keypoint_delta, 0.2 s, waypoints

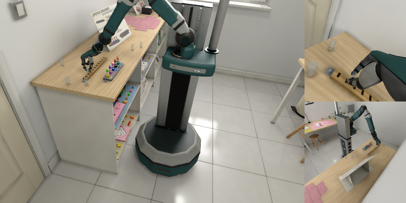R -367 673 1157, -3 99 -13, -97 0 23, 1, tips 15 35 125, 16 59 126, 6 44 70. Base. Camera 1526, 4 62 79, 100 -6 0

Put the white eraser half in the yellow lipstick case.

R500471499495500503504500501t500506498i501494498m500500499 B500500500
